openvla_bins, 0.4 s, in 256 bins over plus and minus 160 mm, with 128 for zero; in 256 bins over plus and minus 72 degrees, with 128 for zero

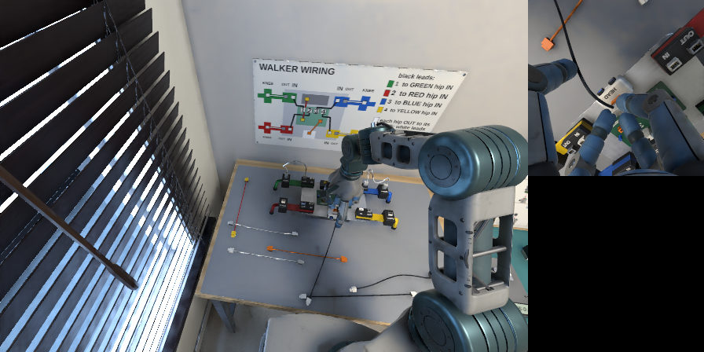R 247 98 828, 1 66 75, 15 -74 65, 70, tips 0 -71 157, 14 0 159, 0 18 157, -13 0 159. Base. Camera 806, 0 -66 -75

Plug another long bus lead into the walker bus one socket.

127 131 126 128 128 128 111 128 128 128 128 128 128 128 128 128 128 128 128 128 128 128
